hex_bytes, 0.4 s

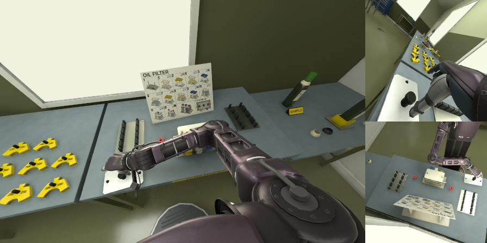R -269 507 161, -34 94 3, -94 -34 7, 61, tips 12 -11 103, 13 89 104, 5 36 62, -8 34 56, -18 33 50. Base. Head -20 50. Camera 600, 0 77 64, 100 0 0

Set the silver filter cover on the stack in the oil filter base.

7F875595E8008008009848028F18137F66EE810800800800800800800800800800800800800800800
